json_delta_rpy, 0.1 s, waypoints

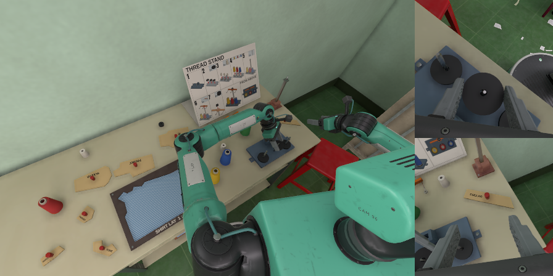R 542 -327 208, 69 11 -71, 15 -99 -1, 67. L 507 -172 86, -39 -49 -78, -80 60 2, 54. Base. Camera 51 298 913, 54 -13 -83, -16 -99 5

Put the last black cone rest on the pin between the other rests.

{"right": {"position": {"x": 0.6, "y": 0.1, "z": -0.9}, "rotation": {"roll": -0.2, "pitch": 0.2, "yaw": 0.3}}, "left": {"position": {"x": 0.2, "y": 0.2, "z": -20.5}, "rotation": {"roll": 0.0, "pitch": -0.1, "yaw": 0.0}, "grip": 0.41}, "base": {"forward": 0.2, "left": 0.1, "turn_left": 0.0}}
